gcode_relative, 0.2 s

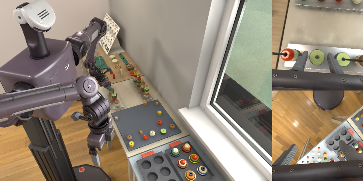R 389 -212 478, 0 0 -100, 0 100 0, 110. L 90 577 76, 39 31 -87, 62 -78 0, 50. Base. Camera 636 -639 1166, -21 73 -65, 96 27 0

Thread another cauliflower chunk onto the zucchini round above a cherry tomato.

T1 G91 G1 X-0.1 Y0.3 Z0.1
